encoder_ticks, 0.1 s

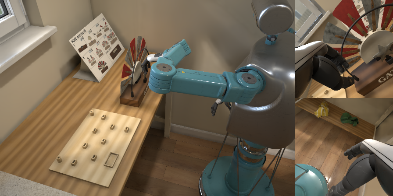R joints -20 12 -26 129 6 -75 19, 224 -82 693, -36 19 -91, 92 26 -30, 96, tips 15 -12 123, 21 106 124, 4 106 125. L joints 111 42 -101 121 45 -95 101, 549 204 1018, 24 12 -96, -89 -37 -27, 24, tips 15 -27 125, 21 -67 126, 4 -66 125. Torso joints 266. Base. Camera -111 1015 1736, 49 -58 -65, -78 -63 -2
1816,2189,1756,3515,2119,1199,2266,96,15,-12,123,21,106,124,4,106,125,3309,2523,904,3423,2558,966,3200,24,15,-27,125,21,-67,126,4,-66,125,266,0,0,2048

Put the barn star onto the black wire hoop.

1816,2189,1756,3508,2119,1204,2266,96,15,-12,123,21,106,124,4,106,125,3323,2649,916,3466,2619,1017,3120,24,15,-27,125,21,-67,126,4,-66,125,269,0,0,2048
